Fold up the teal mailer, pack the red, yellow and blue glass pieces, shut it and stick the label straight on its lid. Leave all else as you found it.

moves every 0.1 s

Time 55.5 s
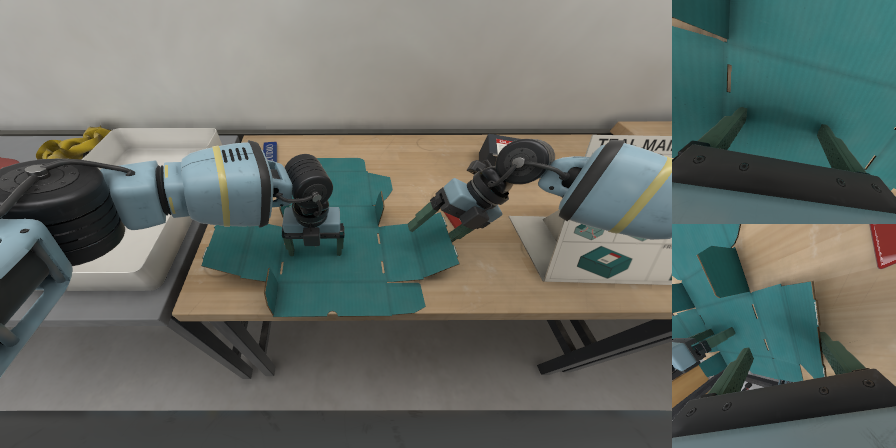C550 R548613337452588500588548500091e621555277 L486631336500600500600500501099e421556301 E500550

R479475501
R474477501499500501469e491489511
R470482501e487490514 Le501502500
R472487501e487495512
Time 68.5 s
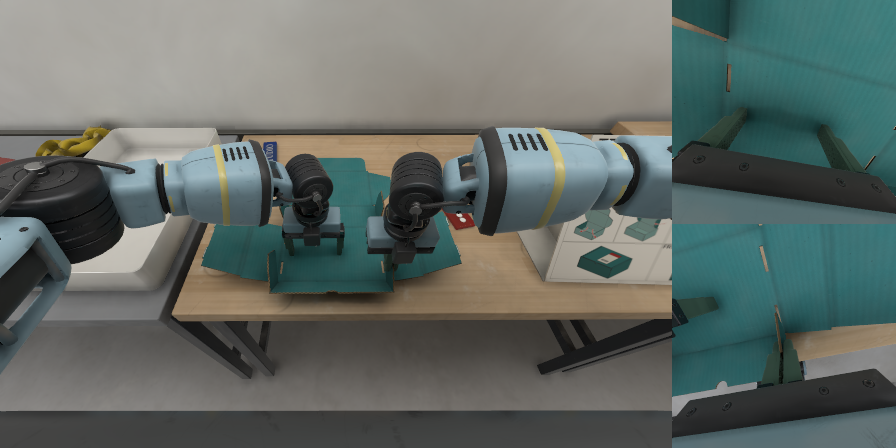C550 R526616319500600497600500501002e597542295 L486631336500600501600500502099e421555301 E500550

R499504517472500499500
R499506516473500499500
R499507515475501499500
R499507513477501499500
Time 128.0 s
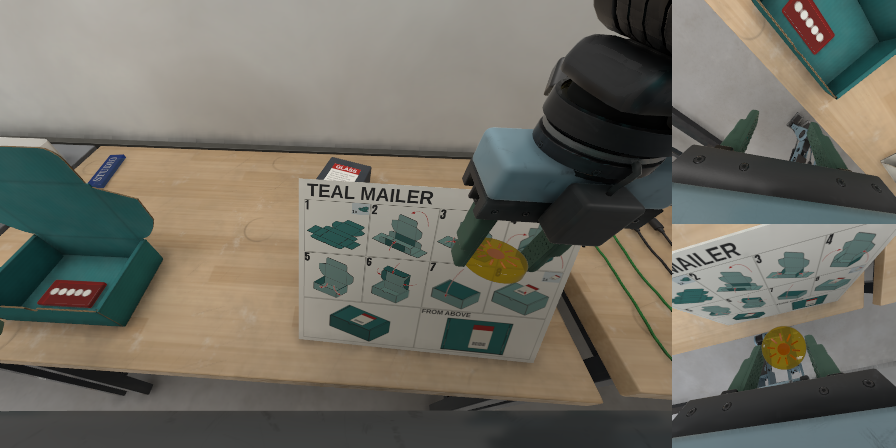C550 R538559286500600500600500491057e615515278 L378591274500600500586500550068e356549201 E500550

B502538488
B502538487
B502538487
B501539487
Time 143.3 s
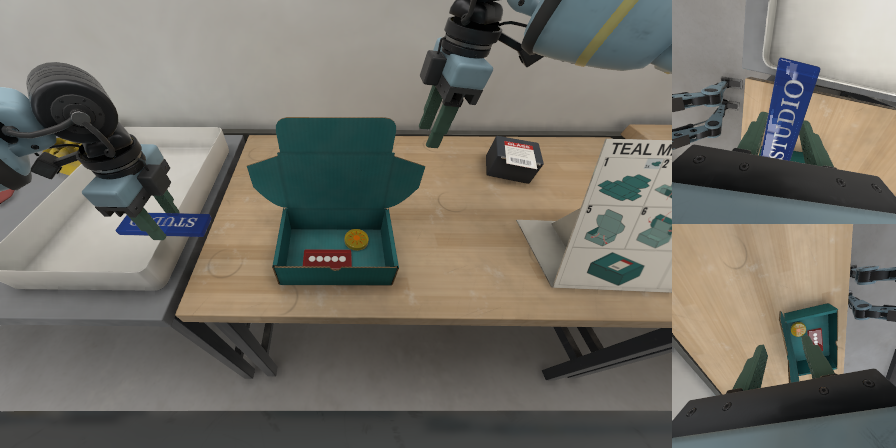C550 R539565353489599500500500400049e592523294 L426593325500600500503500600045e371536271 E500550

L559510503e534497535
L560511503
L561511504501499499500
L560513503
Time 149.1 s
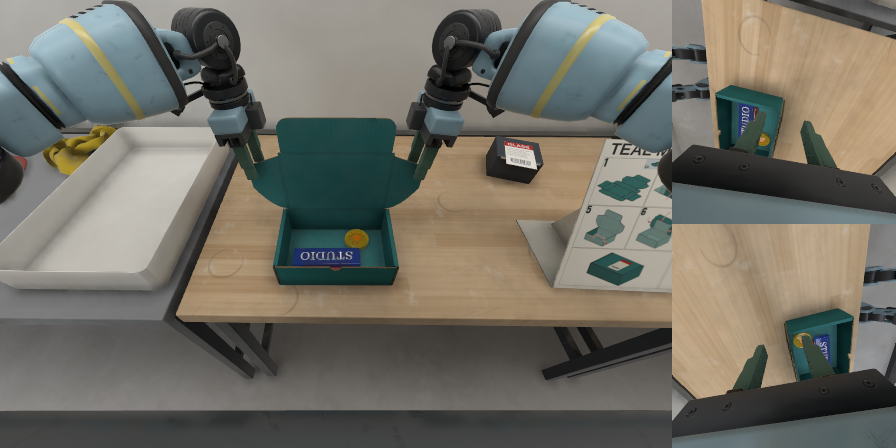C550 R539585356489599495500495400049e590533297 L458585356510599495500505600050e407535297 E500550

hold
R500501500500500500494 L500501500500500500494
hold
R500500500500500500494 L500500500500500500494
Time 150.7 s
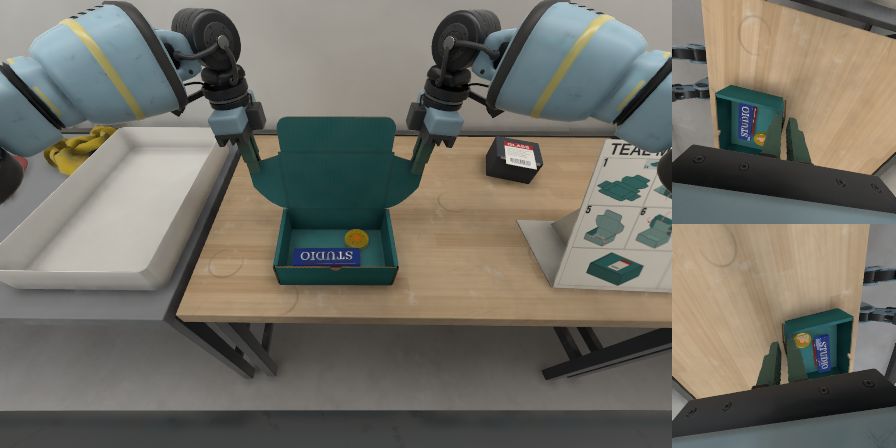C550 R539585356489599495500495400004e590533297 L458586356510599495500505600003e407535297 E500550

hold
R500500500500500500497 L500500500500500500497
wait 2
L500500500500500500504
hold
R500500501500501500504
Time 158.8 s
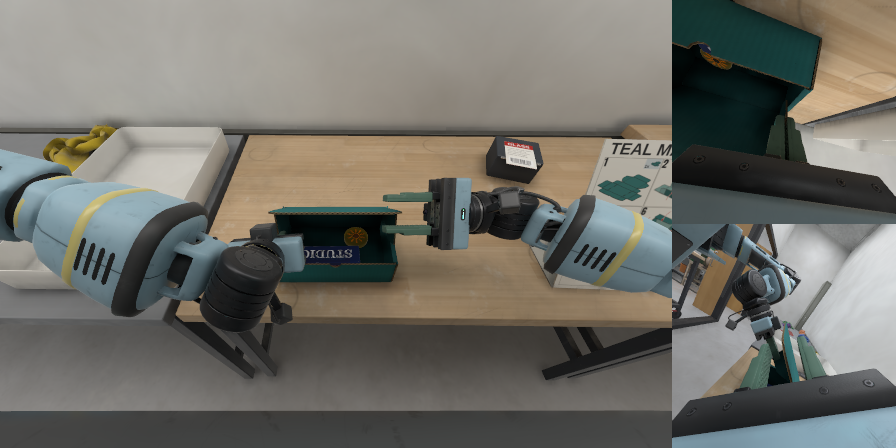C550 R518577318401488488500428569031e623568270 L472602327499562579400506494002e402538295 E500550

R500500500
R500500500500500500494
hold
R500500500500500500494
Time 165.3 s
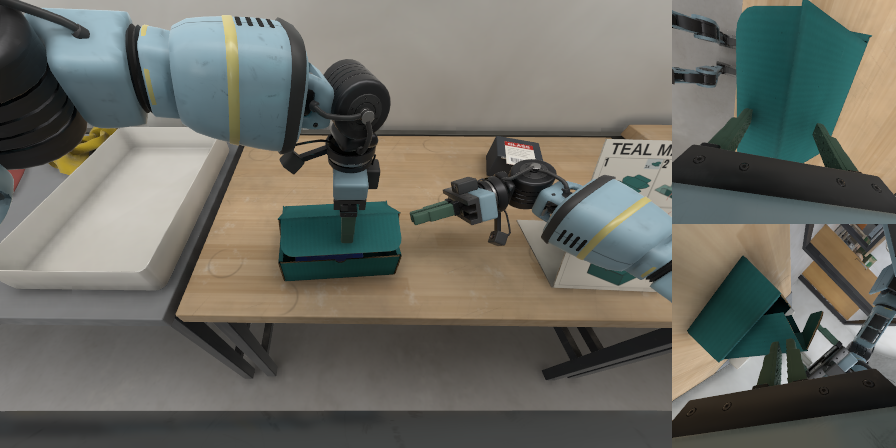C550 R536598335406529484499450413009e617573274 L503593329500600499500501600085e435521299 E500550

R497507528524492488500
R497508535524492488500
R497509543523492489497
R494512548521493490500
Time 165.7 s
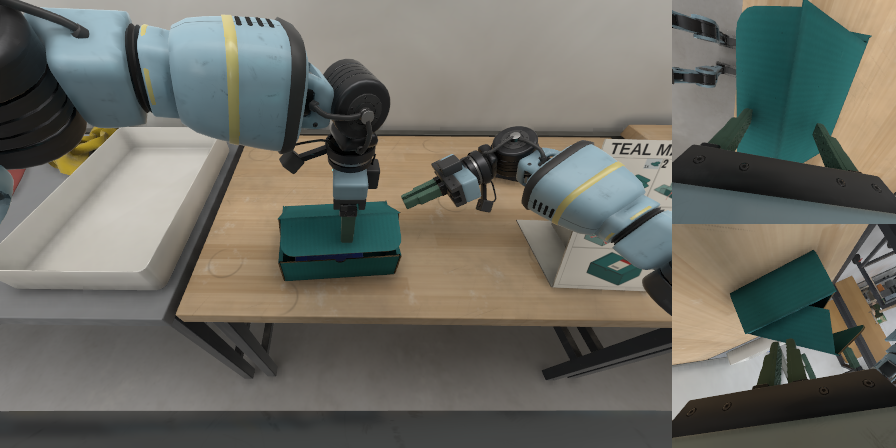C550 R535601351414550487505483402005e606569285 L503593329500600500500500600085e435521299 E500550

R489516548518494491497
R475521537511497494500
R461525524
R454529507
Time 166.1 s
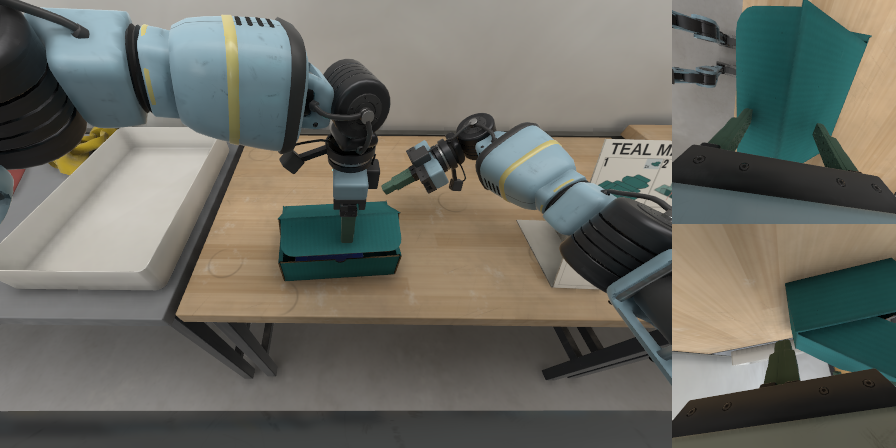C550 R525609366419559492510500401000e583567296 L503593329500600500500500600085e435521299 E500550

R456529495
R473520493
R491507497500500500500
hold
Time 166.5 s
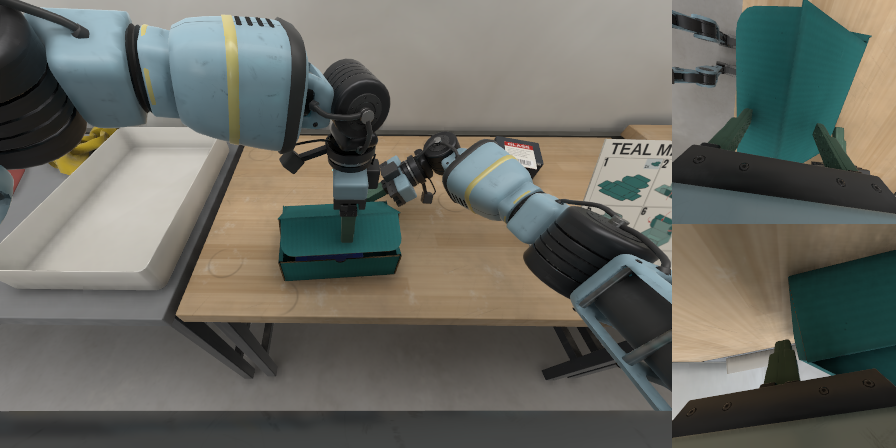C550 R513617365420559492510500401000e577571296 L503593329500600500500500600085e435521299 E500550

hold
R498501499500498500500 L502502503500498500500
R496503498500496500500 L504502507500496500500
R494505498500496500500 L505502509501495499500
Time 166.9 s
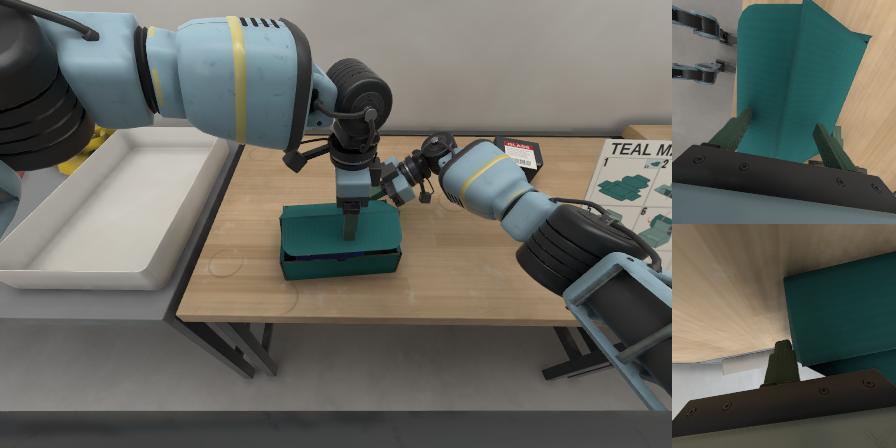C550 R512618364420559489514500401000e574571297 L504593331500600499496501600085e436521299 E500550

R495505497500496500500 L505503508501496499500
R497503495500497500500 L503508506
R499502493 L501513505501499500500
R499502494 L500516506
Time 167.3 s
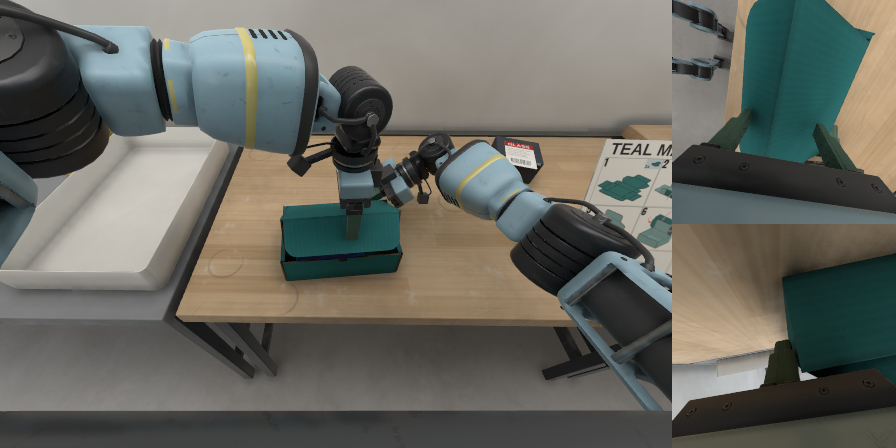C550 R511619363420559487517500401000e573571297 L505597333500600499493501600086e438523300 E500550

L501517508
L500516509
L500514509
L501509506
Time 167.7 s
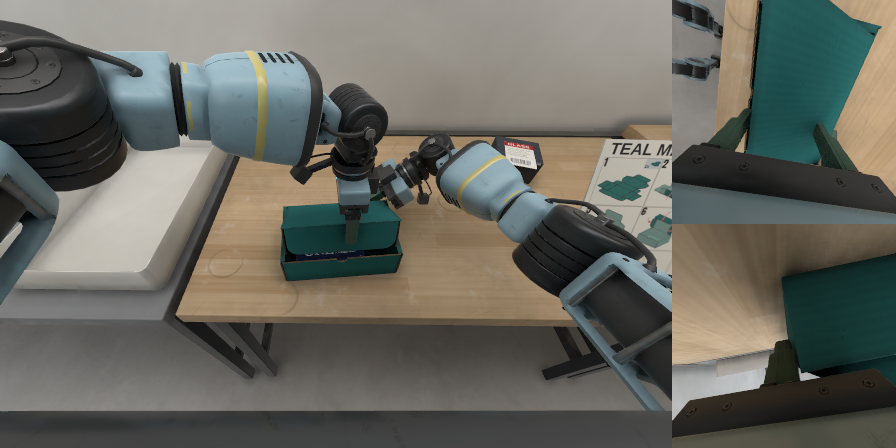C550 R511619363420559487517500401000e573571297 L505603336500600499493501600086e439528301 E500550

hold
hold
hold
L500505501
L501508500
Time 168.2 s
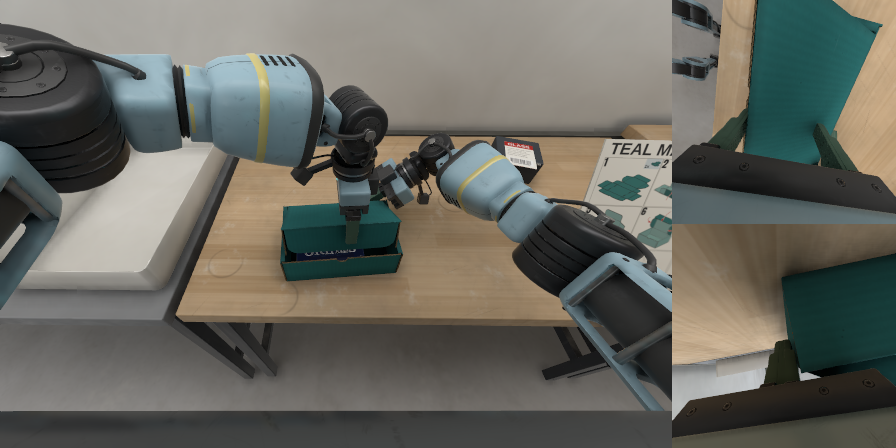C550 R511619363420559487517500401000e573571297 L505604336500600499493501600086e439528301 E500550

L502510499501499500500
L504510498501498500510
R499501498 L504512494e505500500
L503514490499500500518e501502500
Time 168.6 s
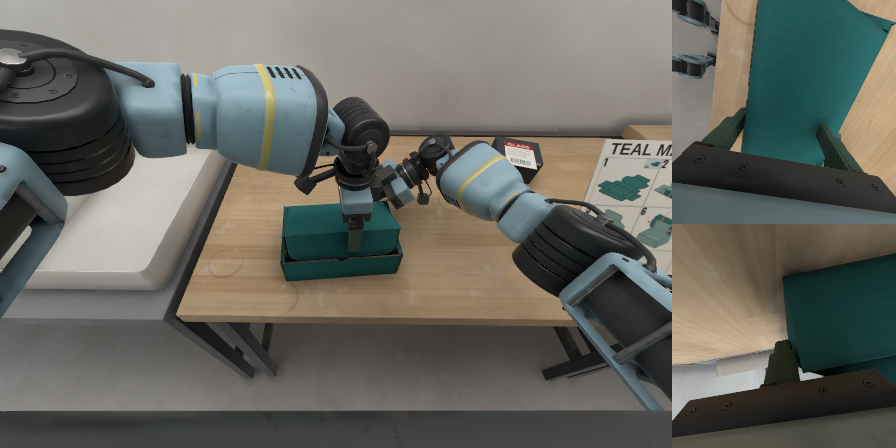C550 R511619363420559486517500401000e573572297 L506607335499600501491499600096e440529301 E500550

L502514490e500506501
L501514491e499507501
L501513493e500507501
L501513495e502507501
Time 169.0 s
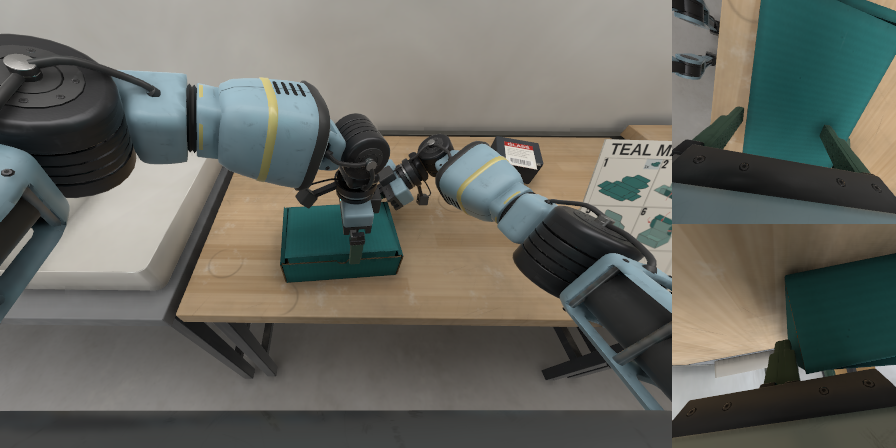C550 R511619362420559486517500401000e574572297 L506611332500600502491498600107e440530301 E500550

L501509497
hold
hold
R507489507500499500500 L501488497
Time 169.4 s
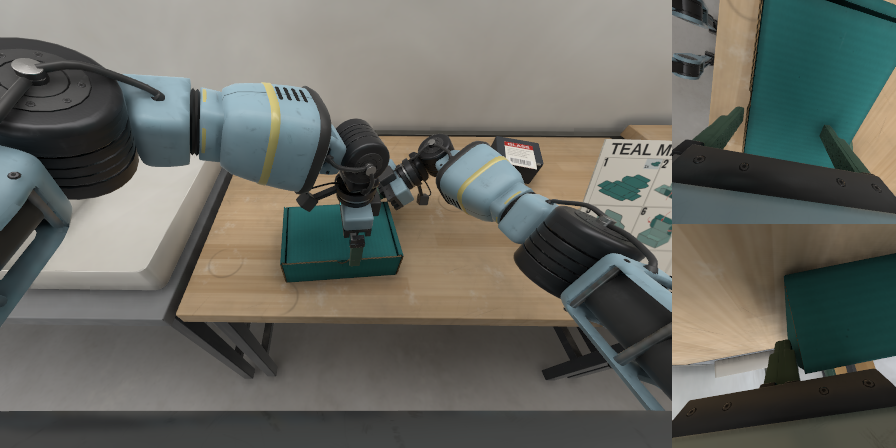C550 R511619362420559486517500401000e574572297 L506612332499600502491498600107e441531301 E500550

R513476513 L500473498497500499493
R512466508501499497500 L495473504497495494500
R507466498501500494500 L491486508495490490500
R506464495501501492500 L488492511494487487494
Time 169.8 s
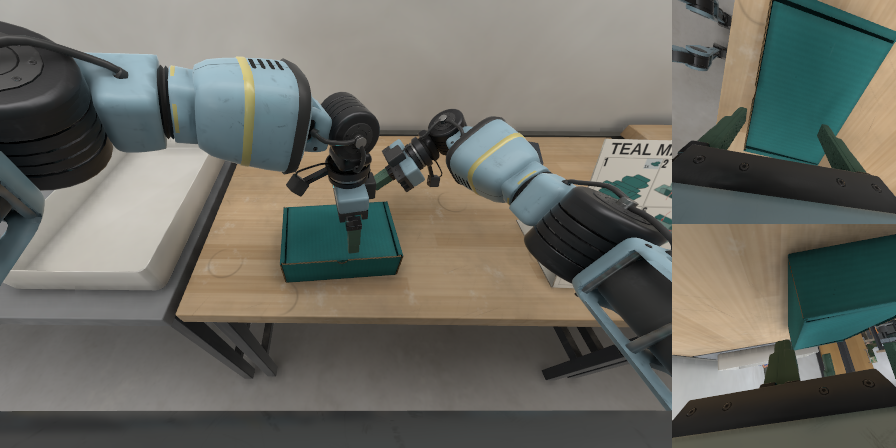C550 R515606365423562486518500402000e577564298 L504604333507600498484504599100e434528301 E500550

R507458491502501490500 L487491514493484484500
R510449487502501488507e532465497 L484490517492481482494
R514447480502501485500 L481490518491479480500
R517450475502501483500 L481490519491479480494
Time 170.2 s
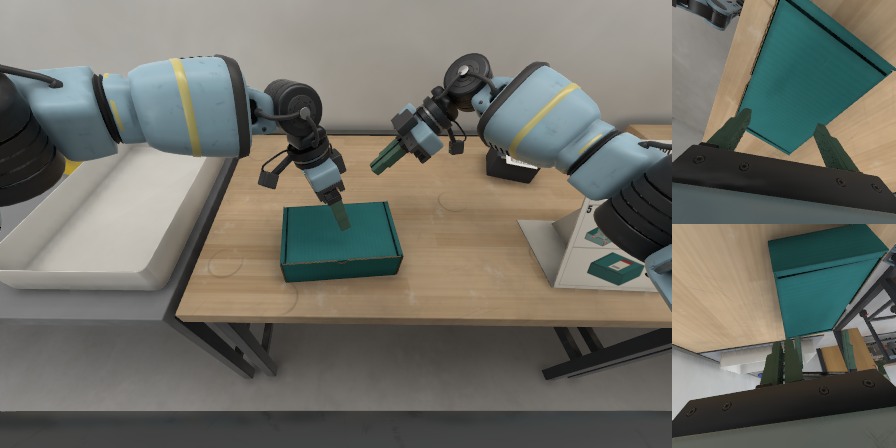C550 R520586359435576490516500401004e591551297 L497599340534594492461522590088e418533300 E500550

R521461466503502481500 L483490519492479480500
R525474458503502481500 L485491518492479480494
R526492451 L486492516491479480500
R523507447499499501500 L486492516491479480494
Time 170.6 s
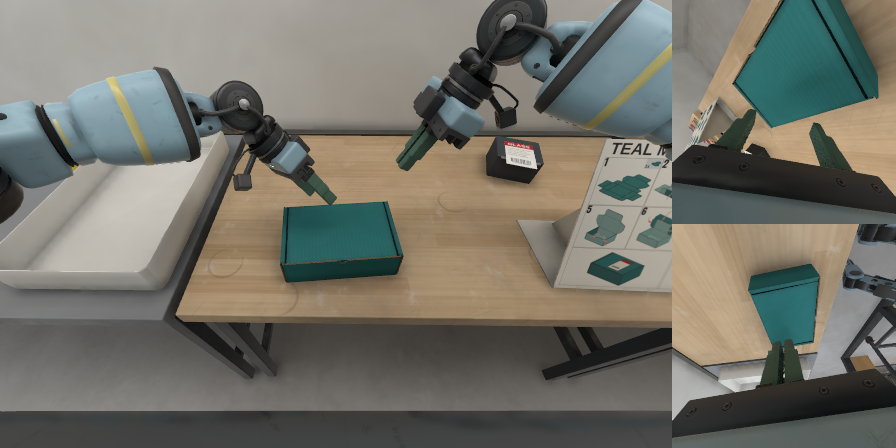C550 R530574342455589495513501401004e606540290 L491595348562578496446546570076e403541296 E500550

R521518446498499508500 L486492516492479480500
R519521446498499509500e544516461 L486492517492479480494e475517486
R518525448499499499500 L485492517492479480500
R518528453501500488504 L485491518492480480494
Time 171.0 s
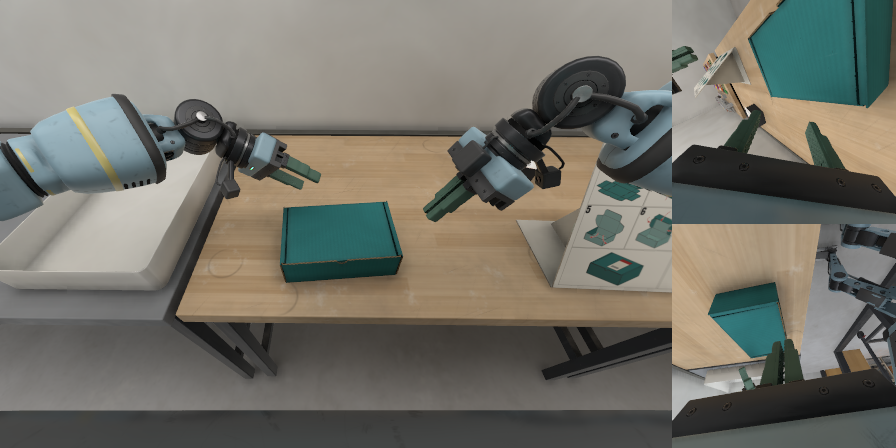C550 R538583319450586494514501401004e624546274 L484592355581557511445570545064e391549290 E500550

R517531456503502479500 L483493519491479480500
R517533458504502474505 L481492521491479480494
R516536459504502472500 L479492522492479480500
R515536461504503472500 L477493525492479480494
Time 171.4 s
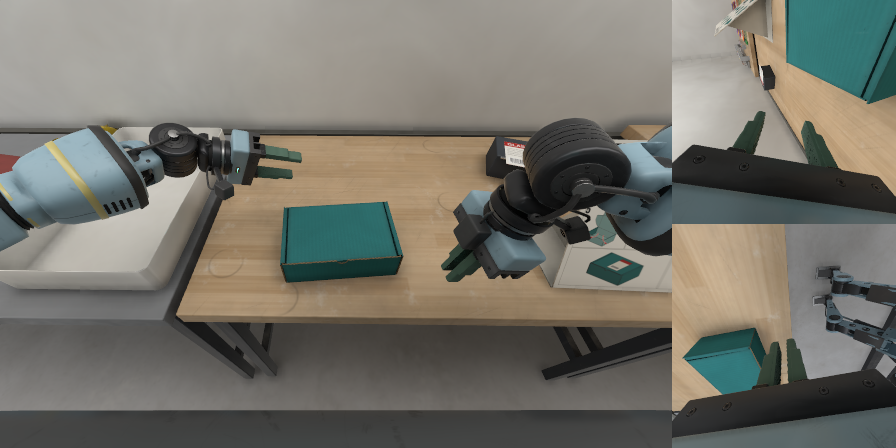C550 R545597300483598500511502401010e626545272 L476588364588534532459589519052e385559284 E500550

R510524475503502481500e486499515 L475493526492479480500
R504509491501501492500 L474493527492479480494
L474493527492479480500
L474494527492480480500
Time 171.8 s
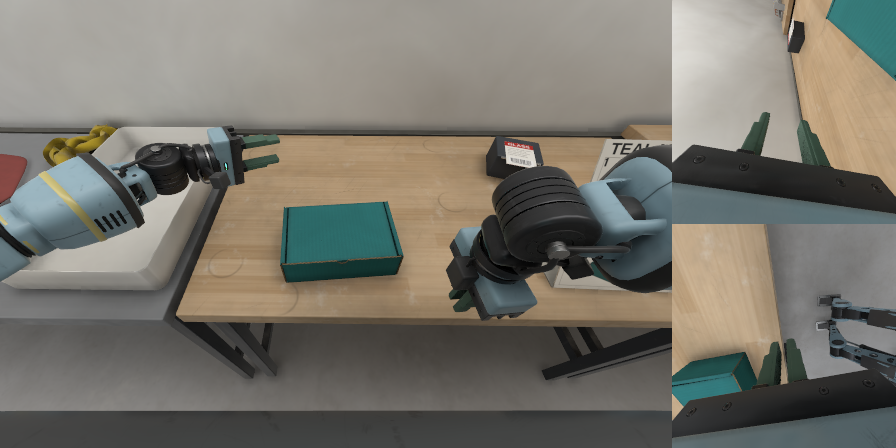C550 R548603294500600503509503400010e623544275 L465585376581514556485599498040e382568278 E500550

R499500500 L482497518494486487500
L493499507498494495500
L499499501
hold
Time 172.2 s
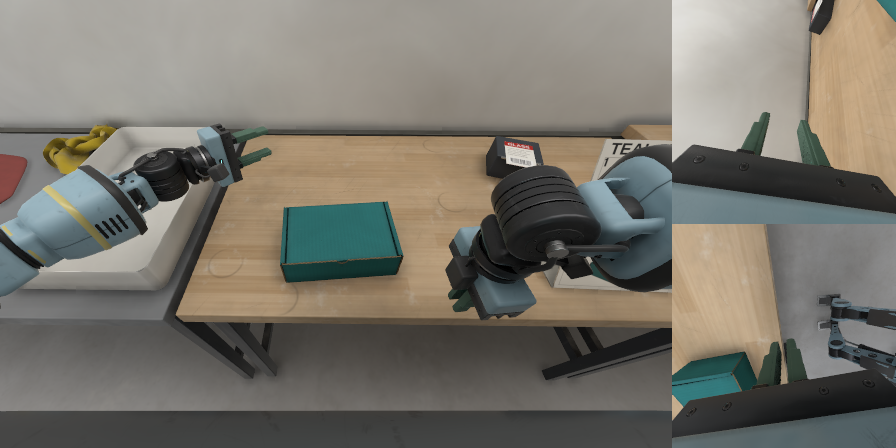C550 R548603294500600503509503400010e623544276 L460585380575508566497600492040e382572277 E500550

L500500500500500500500
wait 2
B500498500
B500496500
B501494500
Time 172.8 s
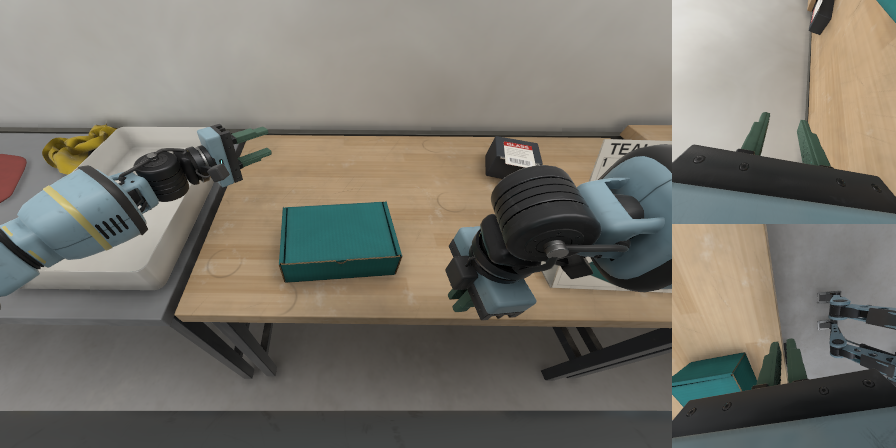C550 R548603294500600503509503400010e622544276 L460585380575508566497600492040e382572277 E500550

B501492500
L501500500 B501489500
B501486500
B501484500
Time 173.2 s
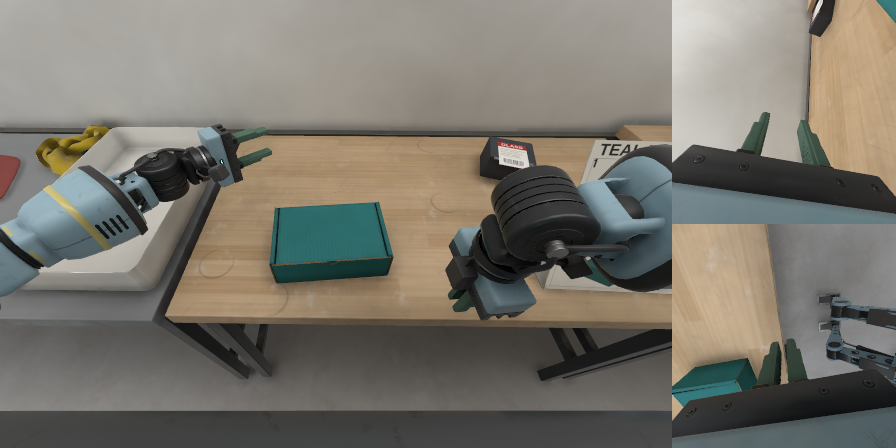C550 R548603294500600503509503400010e622544276 L460585380575508566497600492040e381572277 E500550

B501483500
B501481500
B501479500
B501476499
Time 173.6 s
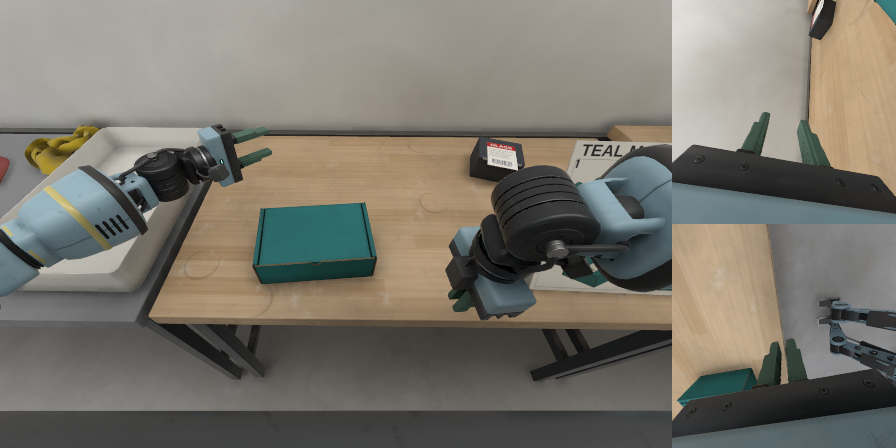C550 R548603294500600503509503400010e622544276 L460585380575508566497600492040e381572277 E500550

B501474499
B502473500
B502472500
B502470500
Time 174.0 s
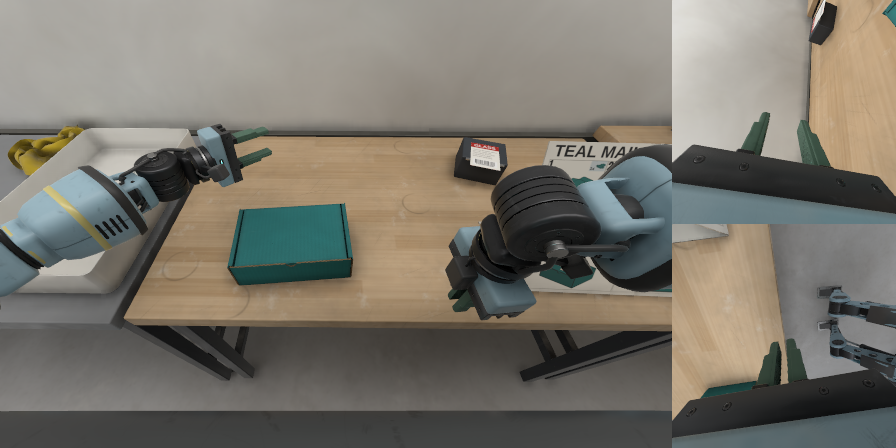C550 R548603294500600503509503400010e621544275 L460585380575508566497600492040e381572277 E500550

B502468500
B502466500
B502465500
B502464499
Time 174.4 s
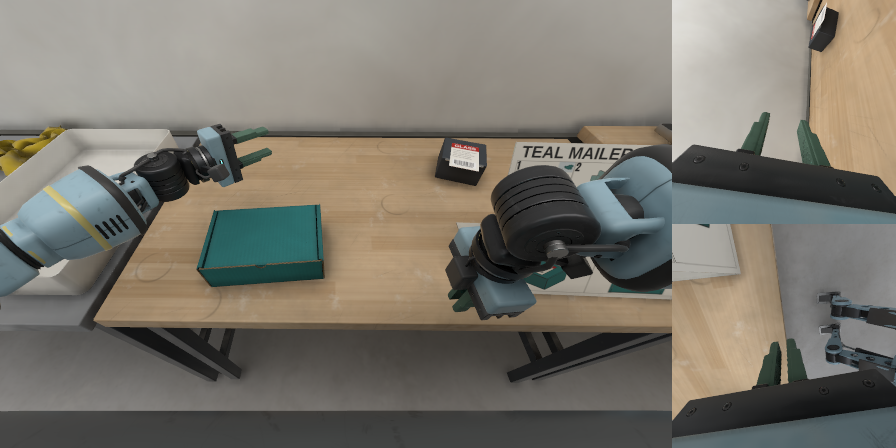C550 R548603294500600503509503400010e621544276 L460584380575508566497600492040e380572277 E500550

B502463499
B503462500
B503462500
B502461500
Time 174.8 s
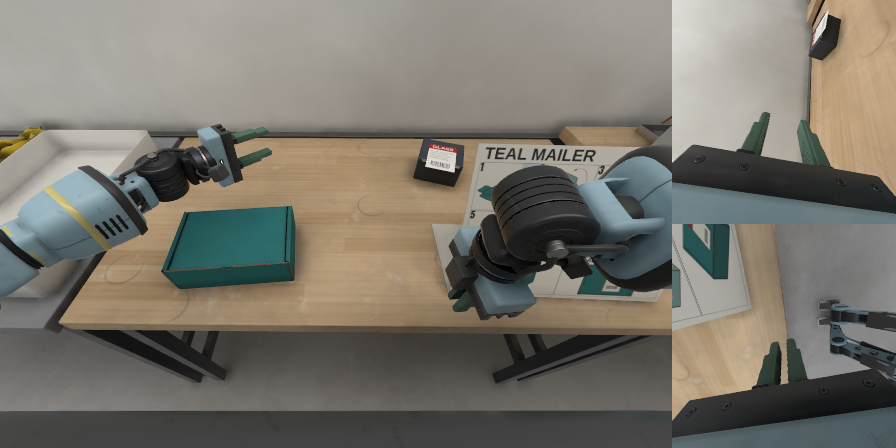C550 R548603294500600503509503400010e620544275 L460585380575508566497600492040e380572277 E500550

B502461500
B502460500
B503459499
B503459499
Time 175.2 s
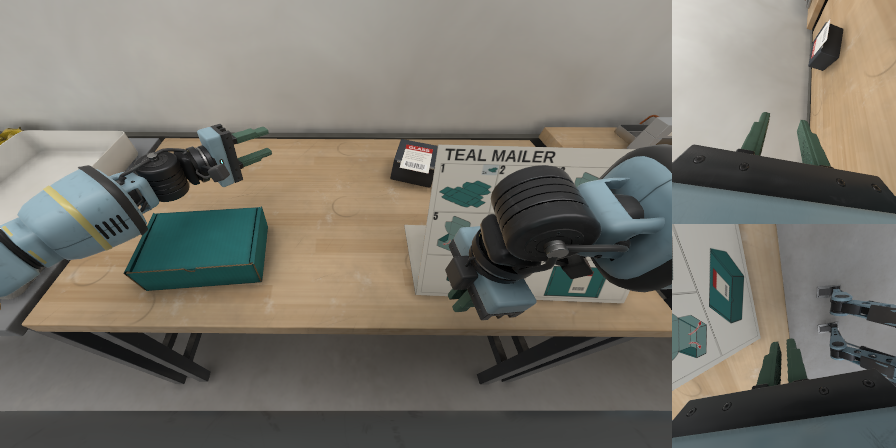C550 R548603294500600503509503400010e620544276 L460584380575508566497600492040e380572277 E500550

B503459500
B502460500
B502460500
B502460500
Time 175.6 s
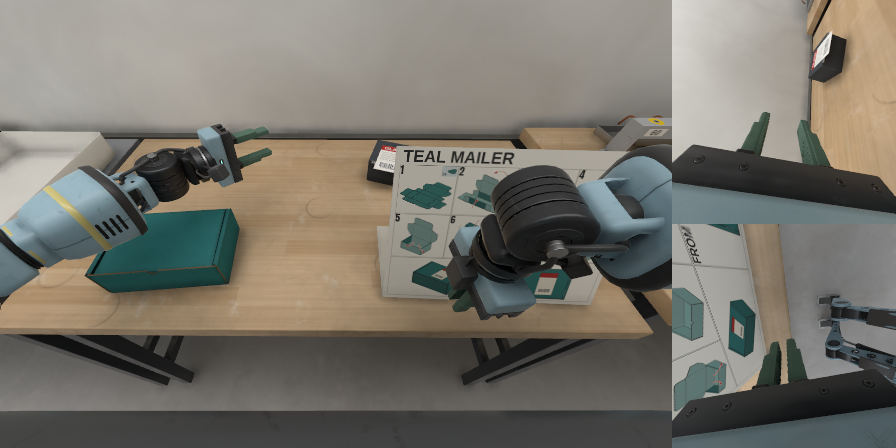C550 R548603294500600503509503400010e621544276 L460584380575508566497600492040e380572277 E500550

B503461500
B503462499
B502462499
B502462500
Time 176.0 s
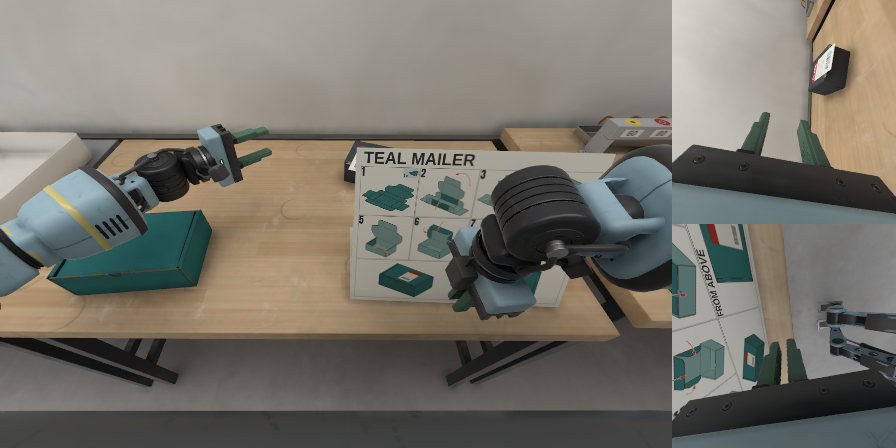C550 R548603294500600502509502400010e621544275 L460585380575508566497600492040e380572277 E500550

B502463500
B502465500
B502467500
B502468500
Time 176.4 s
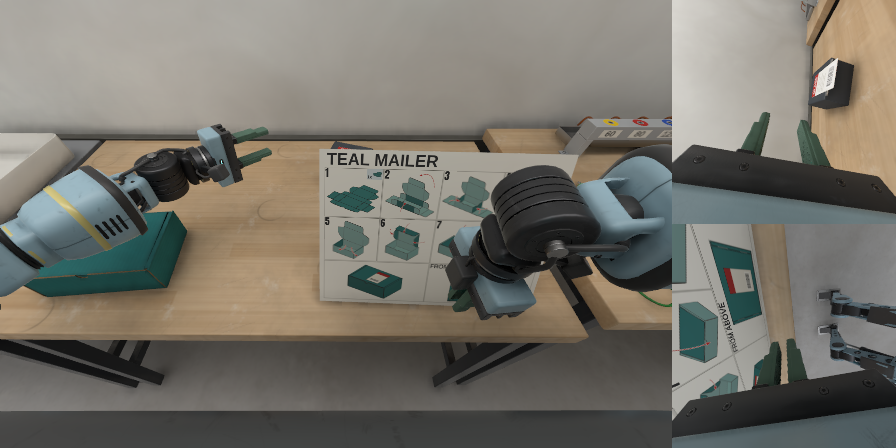C550 R548603294500600503509503400010e621544275 L460585380575508566497600492040e380572277 E500550

B502469499
B502471499
B502472500
B502474500
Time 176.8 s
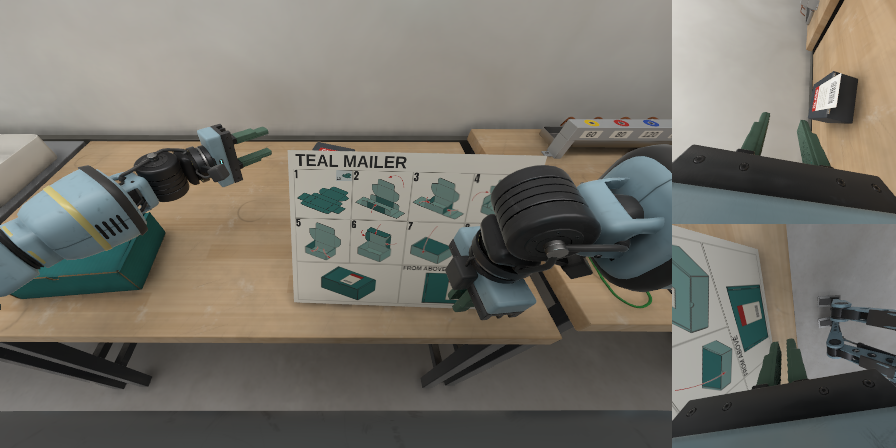C550 R548603294500600503509503400010e621544275 L460585380575508566497600492040e381572277 E500550

B501476500
B501478500
B501480500
B501482500
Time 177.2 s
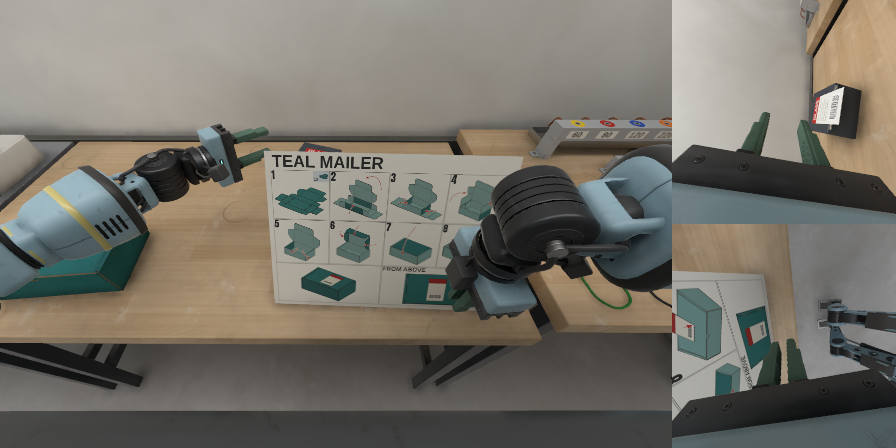C550 R548603294500600503509503400010e621544276 L460584380575508566497600492040e381572277 E500550

B501484500
B501486500
B501488500
B501491500
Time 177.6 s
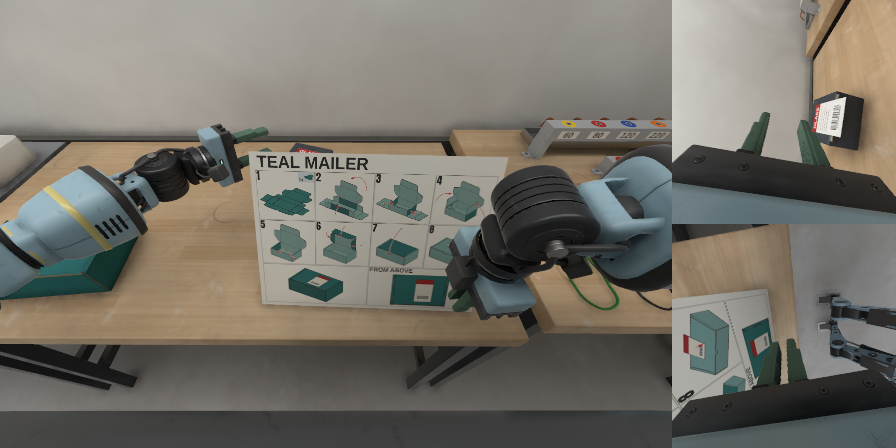C550 R548603294500600503509503400010e622544276 L460584380575508566497600492040e381572277 E500550

B501493500
B500496500
B500498500
hold
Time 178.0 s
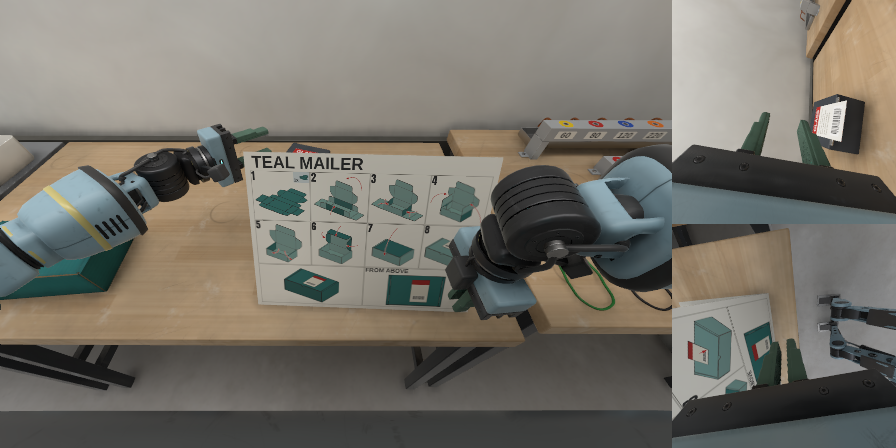C550 R548603294500600503509503400010e623544276 L460584380575508566497600492040e382572277 E500550

hold
hold
hold
L500503500
L499521499
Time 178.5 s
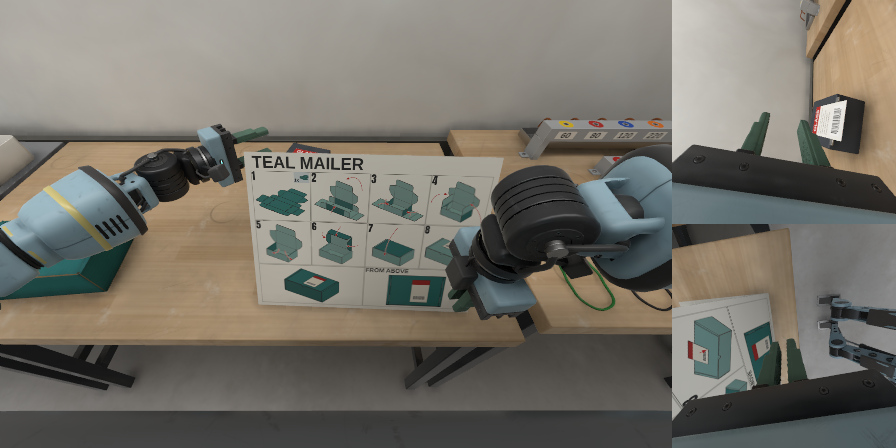C550 R548603294500600503509503400010e623544276 L460585380575508566497600492040e382572277 E500550

L498541498
L497551498
L500549501
L510540509500501500500
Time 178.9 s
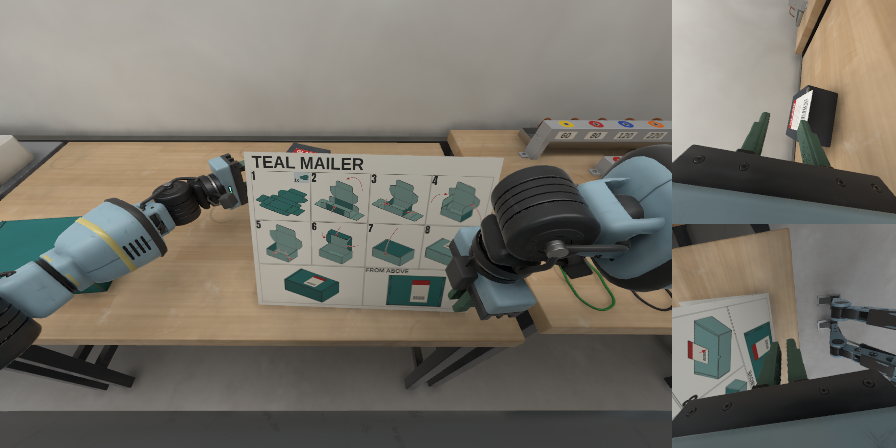C550 R548603294500600503509503400010e623544276 L459604380575508566497600492040e388585274 E500550

L520529517
L523515519
L519506516
L510501509
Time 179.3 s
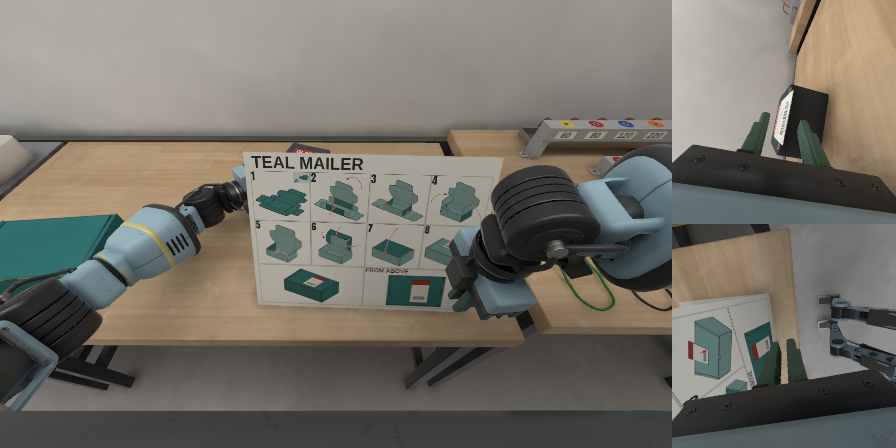C550 R548603294500600503509503400010e622544276 L467612387576508565497600492040e402589280 E500550

hold
hold
L500500500500500500495
hold
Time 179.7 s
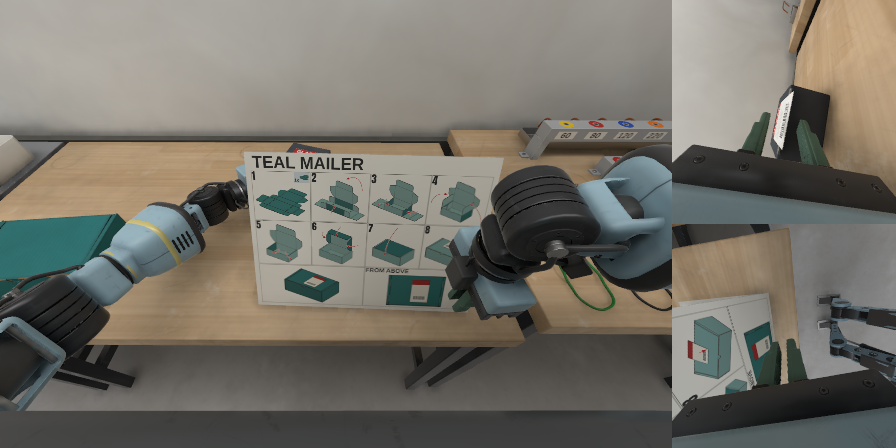C550 R548603294500600503509503400010e623544276 L468612387576508565497600492035e403589281 E500550

L500500500500500500495
hold
L500500500500500500495
hold
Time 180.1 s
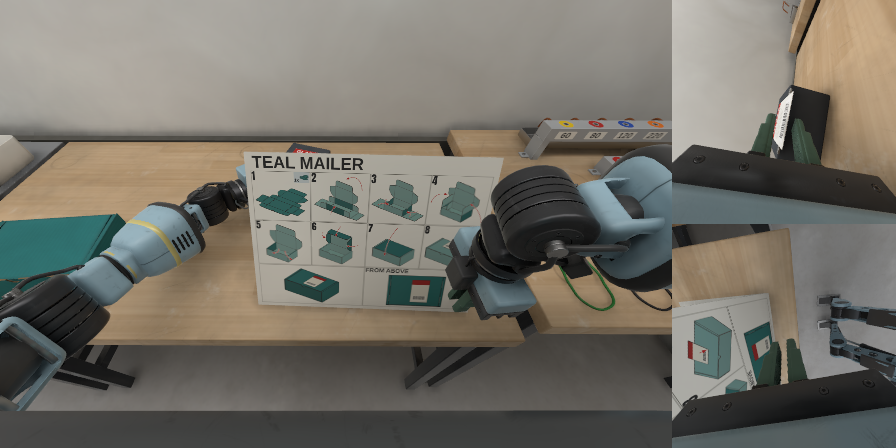C550 R548603294500600503509503400010e623544276 L468612387576508565497600492025e403589281 E500550

L500500500500500500495
hold
L500500500500500500495
hold
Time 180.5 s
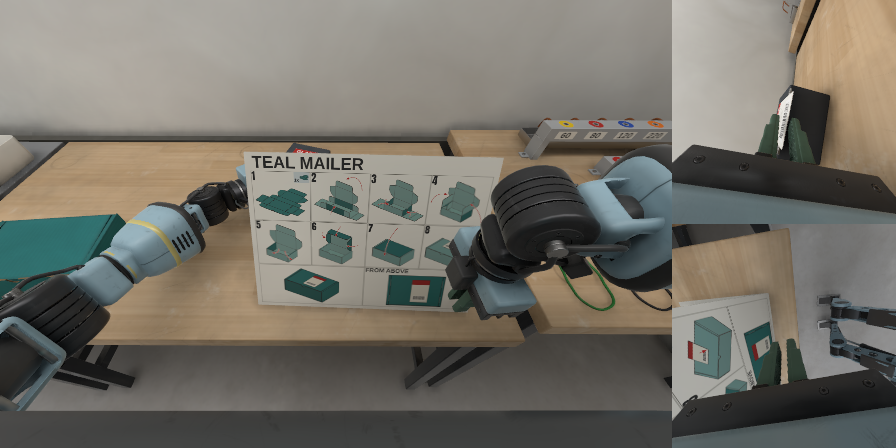C550 R548603294500600503509503400010e623544276 L468612387576508565497600492015e403589281 E500550

L500500500500500500496
hold
L500500500500500500497
hold
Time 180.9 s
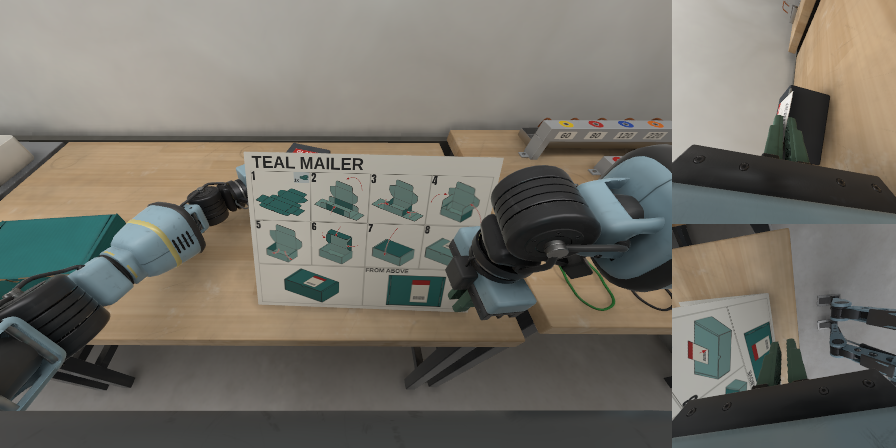C550 R548603294500600503509503400010e623544276 L468612387576508565497600492005e403589281 E500550

L500500500500500500497
hold
hold
hold
hold
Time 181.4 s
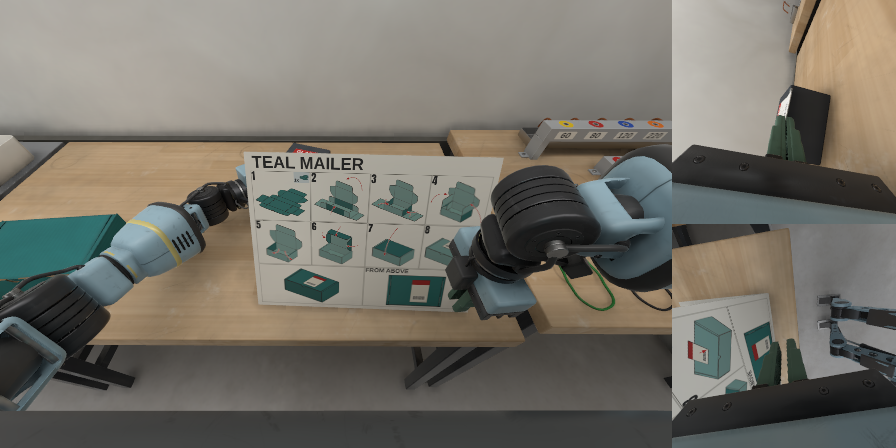C550 R548603294500600503509503400010e623544276 L468612388576508565497600492000e403589281 E500550

R502500500500510500500 L500492500
R504500500500519500500 L500483500
R503500500500514500500 L500476502
R501500500500505500500 L500477503
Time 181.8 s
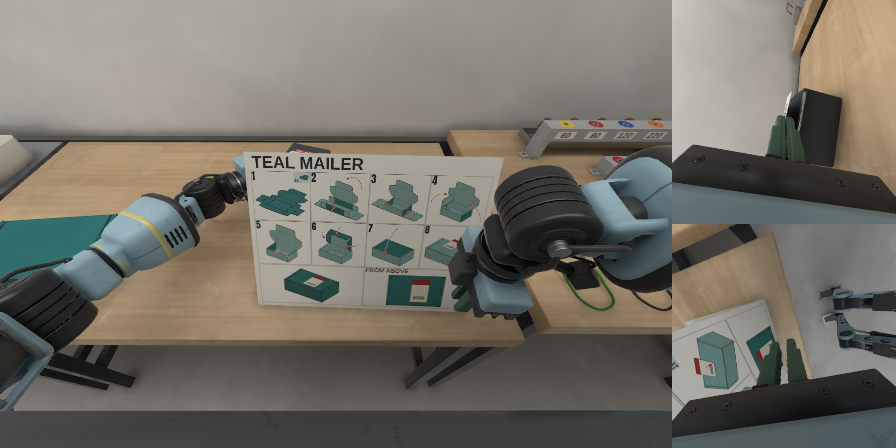C550 R549603294500600502491502400010e623545275 L468605388576508565497600492000e400586282 E500550

L502475506
L503475507
L503473508
L501475505
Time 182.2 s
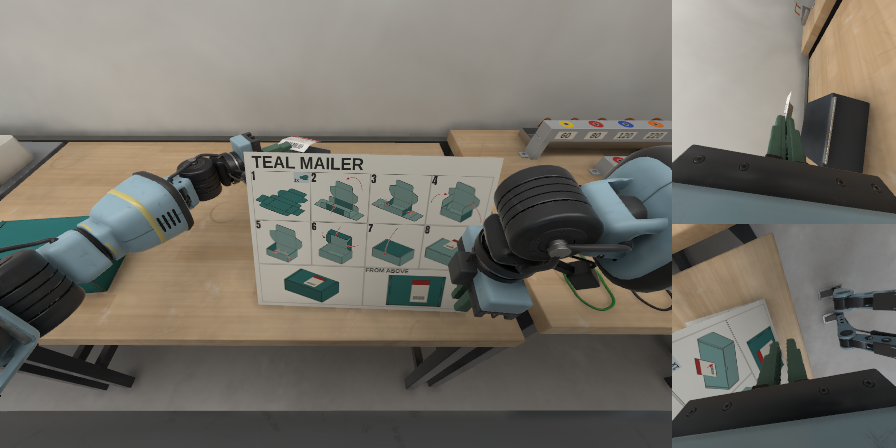C550 R549603294500600502491502400010e623545275 L469594391576508565497600492000e398579285 E500550

L488484487
L475494466
L467499454500499500500
L469496452500498499500
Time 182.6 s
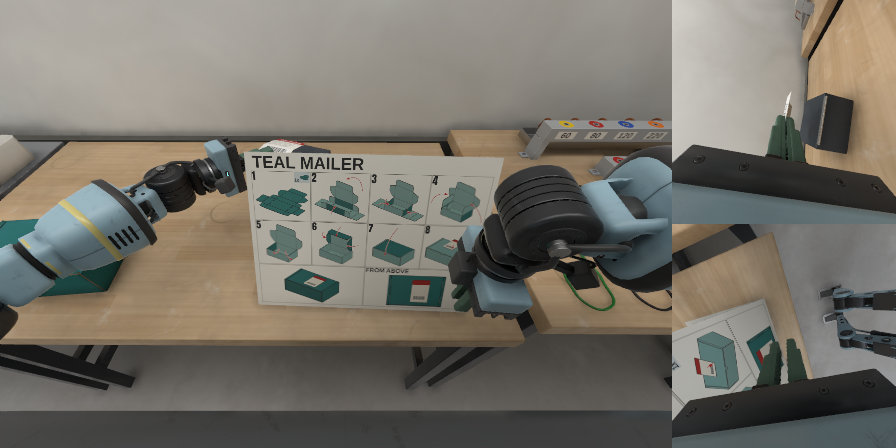C550 R549603294500600502491502400010e623545275 L459591377575508566497600491000e384577276 E500550

L471495453500495500500
L473494453500493500500
L473491452501491500500
L474490452501491500500
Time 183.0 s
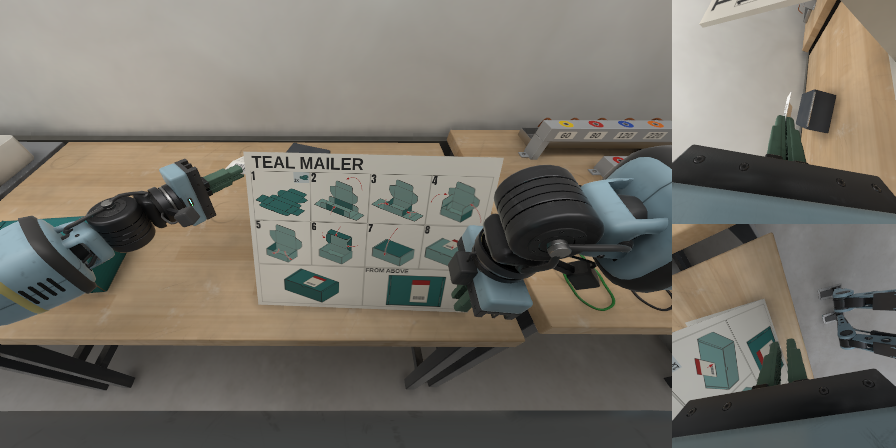C550 R549603294500600502491502400010e623545275 L447588356566508574498600491000e367575256 E500550

L476490453500493499500
L479491455500494499500
L483491461500495500500
L486491467500496500500e488486467
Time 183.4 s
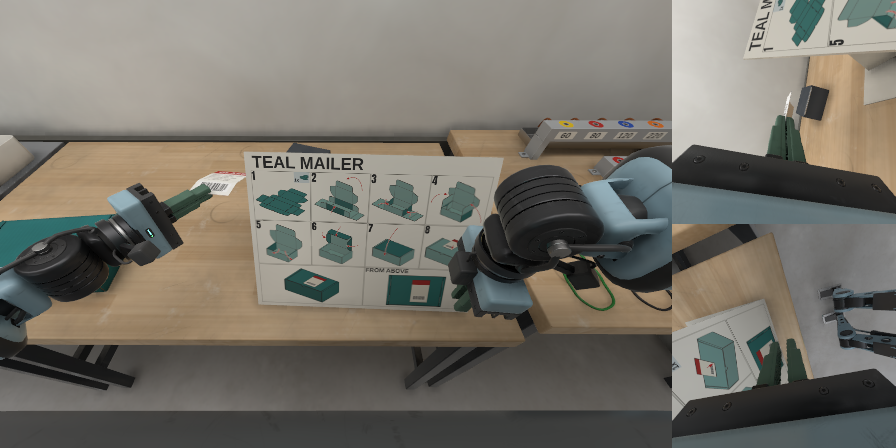C550 R549603294500600502491502400010e623545275 L439584338560508580499600491000e358571236 E500550

L487492471500497500500e490483471
L491494477501498500500e492485477
L496497488
hold
